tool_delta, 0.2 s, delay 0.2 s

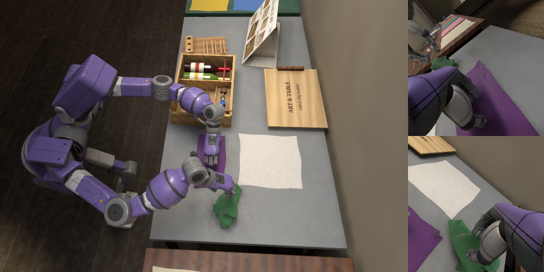R 18 1091 488, -7 100 0, 100 7 5, 29, tips 15 25 124, 21 69 126, 4 69 125, -13 70 122. L -25 1177 683, 0 100 1, 10 -1 99, 35, tips 15 -22 124, 21 -72 125, 4 -72 125, -12 -73 122. Base. Camera 1202, -4 83 56, 100 4 0

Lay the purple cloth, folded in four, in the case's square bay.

R500500500500500500501t500500500i500500500m500500500r500500500 L501501511502500500501t500500500i500500500m500500500r500500500 B500500500
